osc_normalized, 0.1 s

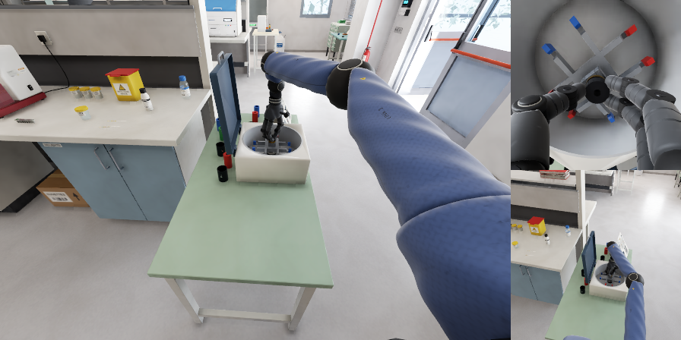R 1047 -290 180, 0 1 -100, -55 83 1, 25, tips 0 -25 176, 15 22 178, -15 23 178. Base. Head -11 40. Camera 142 -20 738, 75 -14 -65, -19 -98 0

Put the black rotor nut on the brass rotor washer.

[-0.002, 0.002, -0.002, 0.000, 0.002, -0.287, 0.87, 0.000, 0.000, 0.000, 0.000, 0.000, 0.000, 0.000, 0.000, 0.000, 0.000, 0.000, 0.000, 0.000, 0.000]
